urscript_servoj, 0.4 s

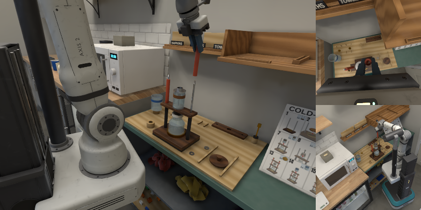R joints -12 -15 114 -1 51 2, 469 82 466, 50 9 -86, 17 -99 0, 17. Torso joints 491. Base. Camera -2 -472 520, 43 81 -40, 89 -46 4
servoj([-0.2073, -0.2623, 1.9865, -0.0204, 0.8870, 0.0433])
rq_move(216)
set_torso([0.491])
set_base([0.000, 0.000, 0.0000])

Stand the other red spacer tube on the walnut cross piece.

servoj([-0.1728, -0.2842, 2.0324, -0.0043, 0.8661, 0.0041])
rq_move(255)
set_base([0.000, 0.000, 0.0005])
